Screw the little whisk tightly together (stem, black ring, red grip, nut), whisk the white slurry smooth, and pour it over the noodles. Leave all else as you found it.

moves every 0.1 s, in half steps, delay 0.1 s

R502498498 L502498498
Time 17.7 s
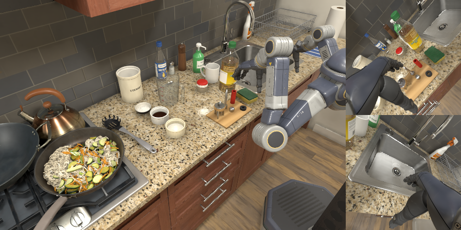C540 R644658535500600500458500591096t515488623i521606624m504606625r487607622l472604602e673659459 L574638464501600500543500410096t515512623i521394624m504394625r487393622l472396602e578650398

hold
Ri501500500r500489501l500498501
Ri502500500m501500500r500458494l502476507
Ri502500500m502500500r502437467l506446496
Rm502500500r503451448l507440468
Rl505463455
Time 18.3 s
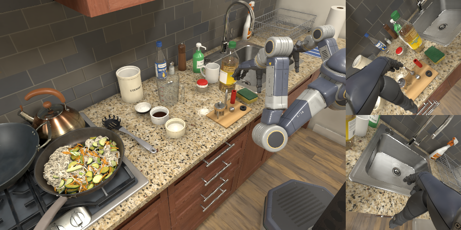C540 R644658535500600500458500591096t515488623i523605624m505606625r488561612l474575609e673659459 L574638464501600500543500410096t515512623i521394624m504394625r487393622l472396602e578650397

Rl501490466
Rl500500486
Rr500500495l500501494
Lm500502500
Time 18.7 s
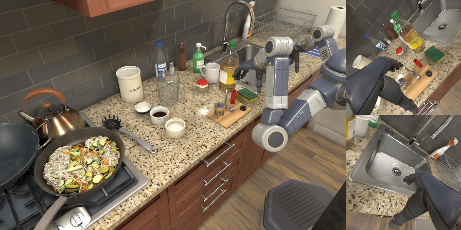C540 R644658535500600500458500591096t515488623i523606624m506606625r490540571l478538563e673659459 L574638464501600500543500410096t515512623i521394624m504394625r487393622l472396602e578650397

Rr500500498 Li498500500m500519499r500511501l500502501
Rr500500499 Li496500500m500544485r500542494l502524507
Li495500500m501554462r502563467l506554496
Lm502540457r503549448l507560468
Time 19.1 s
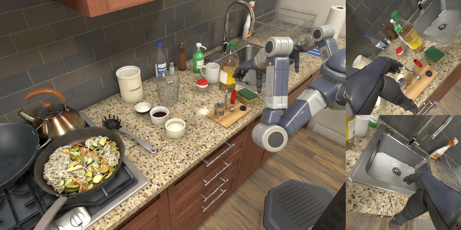C540 R644658535500600500457500591096t515488623i523606624m506606625r490540567l479539560e673659459 L574638464501600500543500410091t515512623i519394624m504418622r487411622l472403606e578650397

Li498500500m502516470r502522458l505537455
Lm501504488l501510466
Lm500501494l500500486
Rt500501500i500498501m500499500 Lt500499500i500501500m500500495r500499495l500499494
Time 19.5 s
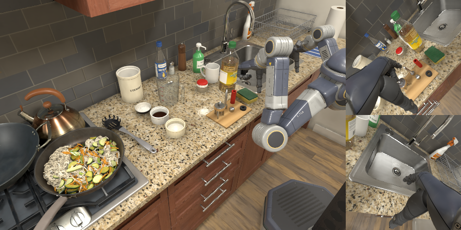C540 R644658535500600500457500591096t515488623i523606624m506606625r490540566l479539560e673659459 L574638464501600500543500410071t515512623i515395624m506456579r490461571l479462566e578650397

Rt500509501i500488501m500491500 Lt500491501i500509501
Rt500512501i500486501m500488500 Lt500486501i500512501m500500499
Rt500514501i501489500m500488500 L504496499t500485501i500515501
Rt500510501i501490500m500488500 Lt500487500i500514500
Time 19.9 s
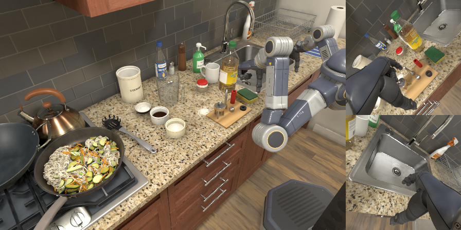C540 R644658535500600500457500591085t515496624i523594626m506598625r490540566l479539560e673659459 L574638464501600500543500410058t515504624i515404625m506456574r490460567l478461560e578650397

Rt500507500i500489500m500488500 Lt500487500i500513500
Rt500507500i500489500m500488500 Lt500487500i500512500
Rt500508500i500491500m500489500 Lt500488500i500512500
Rt500510500i500495500m500495500 Lt500490500i500506500
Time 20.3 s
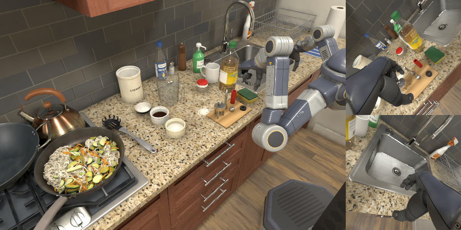C540 R644658535500600500457500591059t515507625i524581626m506583625r490540566l479539560e673659459 L574638464501600500543500410033t515487624i515421625m506456575r490460566l478461560e578650397

R504498499t500499500i500499500m500499500 Lt500493500i500505500
R506496499t501509499i499493499m500494499r500501499l500500499 L506498499t500498500
Rt500503500i500499500m500498500r500501500 Li500502500
Rt500504500 Lt501491498i501510498m500500498r500500498l501500498
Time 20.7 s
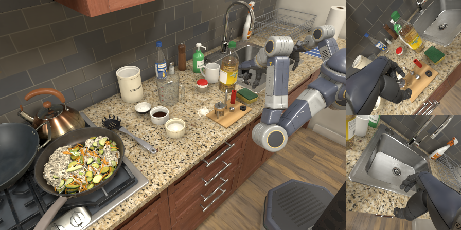C540 R645658535500600500457500590047t515514625i524575626m506577625r490540566l478539560e673659459 L574638464501600500543500410019t515477624i516429625m506457574r490460566l478461560e578650397

Lt500499500i500501500m500500499r500500499l501500500
Rl501500501 Lt500491498i500508498m500500499r500500499l500500499
Lt499503501i499496501m500500501r500500501l500500501
R502490498e500490500 L502490498e501494504
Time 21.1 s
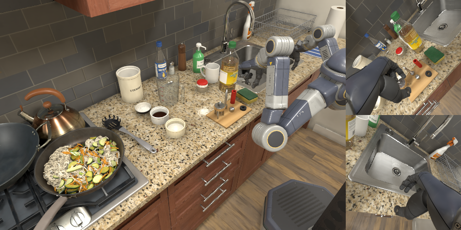C540 R645658535500600500457500591043t515518625i524575626m506576625r490541566l479539559e673659459 L575638464501600500543500410012t515473624i516434625m506457573r490460565l479461559e578650397

R502476498e500476500 L502474498e501480504
R504460499e500462500 L504460499e500464500
R504450499e496454501 L504450499t500501500e496452499
R504448499e495452503 L504448499e495454503
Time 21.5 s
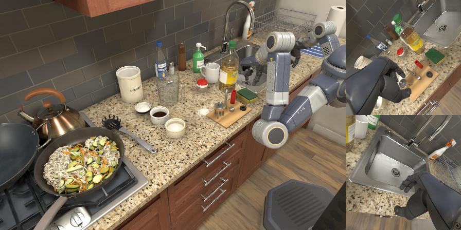C540 R645652535500600500457500590043t515518625i524575626m506576625r490541566l479539560e672654459 L575633464501600500543500410017t515475625i515430625m506457574r490460566l479461560e577645398

R502454500e498456502 L504452501e497458506
R502456500e500456500 L502456500e500460502
R502458498e500458500 L502458498e502460498
R504458499e500460500 L504458499e502460498
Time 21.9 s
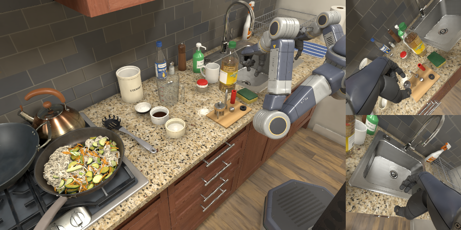C540 R645642535500600500457500591043t515518625i524575626m506576625r490541566l479539560e672644460 L575622464501600500543500410017t515476624i515430625m506457574r490460566l479461560e576634399

R504458499e500458500 L504456499e500460500
R504464499e502462498 L504462499e505464497
R502476498e507472497 L504476499e509476495
hold
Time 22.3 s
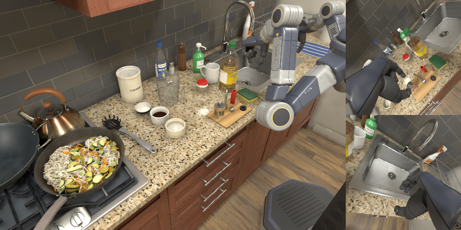C540 R645633535500600500457500591043t515518625i524575626m506576625r490541566l479539560e672635459 L575613464501600500543500410017t515476624i515430625m506457574r490460566l479461560e577625398

hold
hold
hold
hold
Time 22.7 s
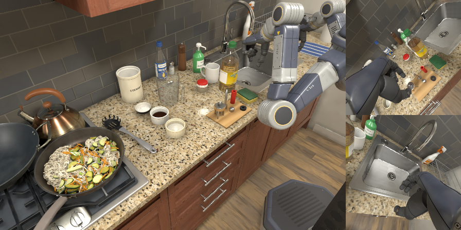C540 R645632535500600500458500591043t515518625i524575626m506576625r490541566l479539560e673634459 L575612464501600500543500410017t515476624i515430625m506457574r490460566l479461560e578624398

hold
R502496500
R499490506504498503500
R494482511505494505500e498500516 L502498500
R490476515507492507500e497500524
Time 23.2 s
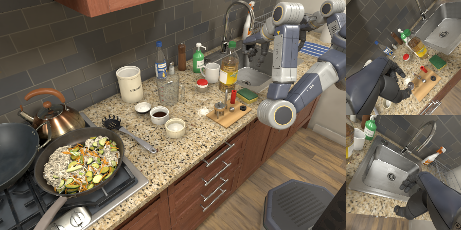C540 R644631535500600501457499590043t515518625i524575626m506576625r490541566l479539560e672633460 L575612464501600500543500410017t515476624i515430625m506457574r490460566l479461560e578624398

R485470520509492507500e496500530
R482462526513488508500e495500536
R482454528515486508500e494500544
R480448529519484509500e497500550
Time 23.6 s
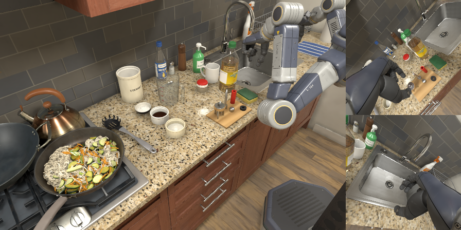C540 R640625540494600508451490586043t515518625i524575626m506576625r490541566l479539560e671633466 L575612464501600500543500410017t515476624i515430625m506457574r490460566l479461560e578624398

R477444533521482509500e500500555
R479442533523480507500e503500561
R481440534525478506500e507500568
R481440532526476504500e512500574
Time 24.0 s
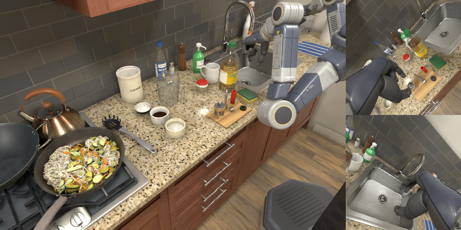C540 R634613548487597522440475576043t515518625i524575626m506576625r490541566l479539560e671633478 L575612464501600500543500410017t515476624i515430625m506457574r490460566l479461560e578624398

R482442530528474500500e517498577
R484448530529474496500e523498578
R488458529529474494500e533498581
R490468525530472490500e541500583
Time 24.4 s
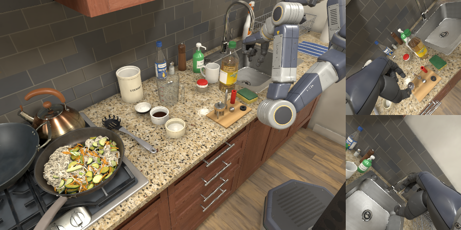C540 R629600556482590539427461556043t515518625i524575626m506576625r490541566l479539560e675632495 L575612464501600500543500410017t515476624i515430625m506457574r490460566l479461560e578624398

R493482523527472484500e549498584
R496496526523472481500e557494581
R502510527521472479500e566494578
R507518523519470477500e572492575
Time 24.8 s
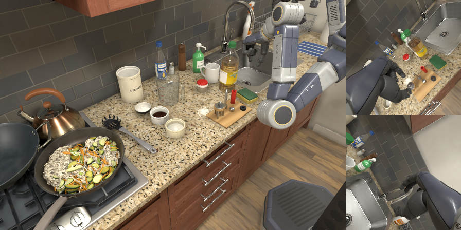C540 R627595563483583553413462531043t515518625i524575626m506576625r490541566l479539560e685632514 L575612464501600500543500410017t515476624i515430625m506457574r490460566l479461560e578624398

R506512513521464477500e574482573
R506506503521460479500e579474570
R508512497519458478500e584468564
R515524496513460478500e589466557
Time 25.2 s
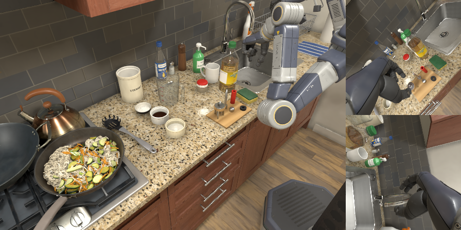C540 R628598566483577562403477502043t515518625i524575626m506576625r490541566l479539560e702628530 L575612464501600500543500410017t515476624i515430625m506457574r490460566l479461560e578624398

R525538495509462477500e592464547
R535550497503464476500e594466538
R545558498497470477500e593464529
R555566498491474479500e592462521
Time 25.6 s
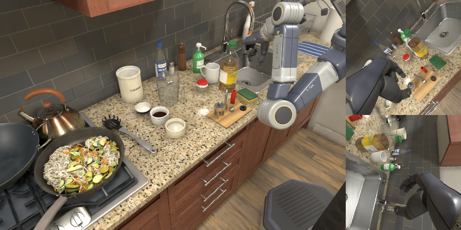C540 R632607566479575562404496472043t515518625i524575626m506576625r490541566l479539560e722621541 L575612464501600500543500410017t515476624i515430625m506457574r490460566l479461560e578624398

R563570499485478480500e595466512
R569570500482484481500e588466504
R573566498480488483500e583466498
R575562497478492487500e576468493
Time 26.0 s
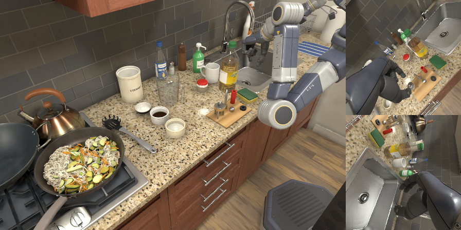C540 R645623566482584552410508457043t515518625i524575626m506576625r490541566l479539560e743613544 L575612464501600500543500410017t515476624i515430625m506457574r490460566l479461560e578624398

R575558497475496488500e572470488
R571552496475498492500e565472485
R567546495477502495500e559474482
R563540495478504495500e549478483
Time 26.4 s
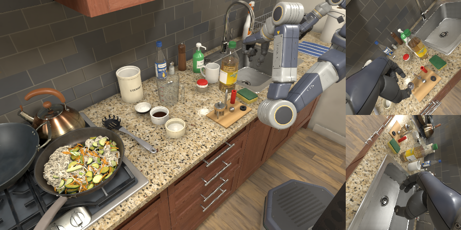C540 R662637565488593536413507452043t515518625i524575626m506576625r490541566l479539560e760606541 L575612464501600500543500410017t515476624i515430625m506457574r490460566l479461560e578624398

R557532494480506497500e545478482
R549526495484506498500e534482485
R541522494486506498500e528488486
R533516495488506498500e524490487
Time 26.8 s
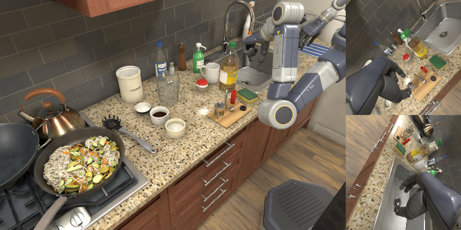C540 R674645563492597522411503455043t515518625i524575626m506576625r490541566l479539560e770602537 L575612464501600500543500410017t515476624i515430625m506457574r490460566l479461560e578624398

R525510497492504501500e518492490
R514506498e509494495
R507502497498500500500
hold
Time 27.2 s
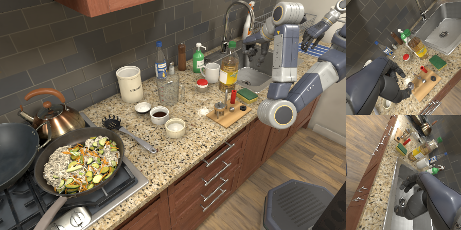C540 R680648563492598516409500458043t515518625i524575626m506576625r490541566l479539560e774600534 L575612464501600500543500410017t515476624i515430625m506457574r490460566l479461560e578624398

hold
hold
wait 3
B500501500
B499505502
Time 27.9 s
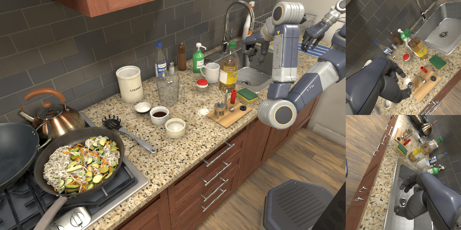C540 R680648563492598516410500457043t515518625i524575626m506576625r490541566l479539560e774600535 L575612464501600500543500410017t515476624i515430625m506457574r490460566l479461560e578624398

B498513505
R497498493 B497522509
B496530511
B495537514
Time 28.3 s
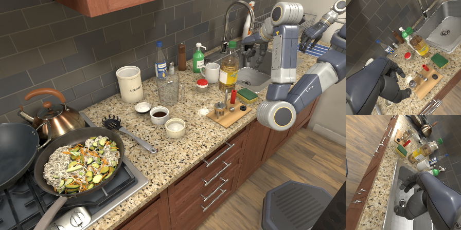C540 R674648560492598515410499456043t515518625i524575626m506576625r490541566l479539560e768600533 L571612460500600499544499410017t515476624i515430625m506457574r490460566l479461560e574624393

B494544517
B493549519
B492554520
R500498498 B491558522
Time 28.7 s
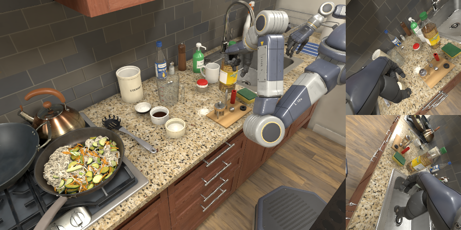C540 R651648548491598515413500452043t515518625i524575626m506576625r490541566l479539560e747600526 L553612443501600500549499413017t515476624i515430625m506457574r490460566l479461560e560624377

B490561524
B490562524
B491563524
B491563524
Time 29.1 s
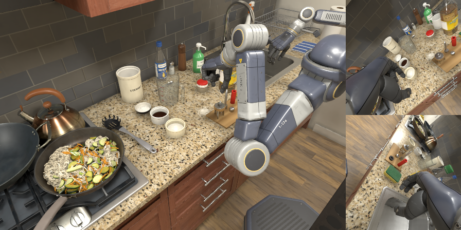C540 R621648529490598514416500446043t515518625i524575626m506576625r490541566l479539560e718600514 L530612417501600500555500416017t515476624i515430625m506457574r490460566l479461560e542624352

B491562524
B491559523
B491556522
B492551520
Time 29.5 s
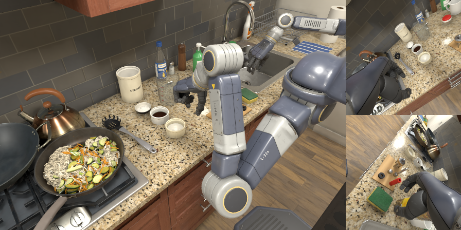C540 R590648507490599514420500439043t515518625i524575626m506576625r490541566l479539560e689600500 L508612389501600500561499420017t515476624i515430625m506457574r490460566l479461560e526624325

B493546517
B495539515
B496533513
B496525510
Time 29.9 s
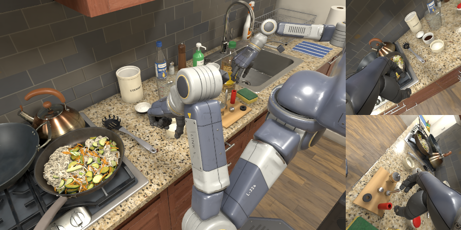C540 R569647489489598513424500435043t515518625i524575626m506576625r490541566l479539560e668600488 L494612367501600500565500424017t515476624i515430625m506457574r490460566l479461560e514624304

B497517506
B499509503
L508496501
hold
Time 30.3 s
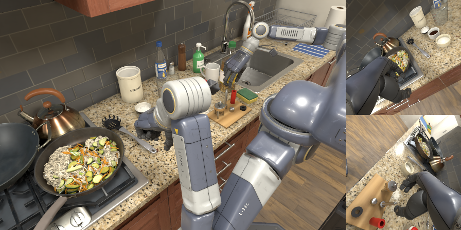C540 R561647482489598513425500434043t515518625i524575626m506576625r490541566l479539560e660600482 L488612358501600500567500425017t515476624i515430625m506457574r490460566l479461560e510624296

hold
hold
hold
hold
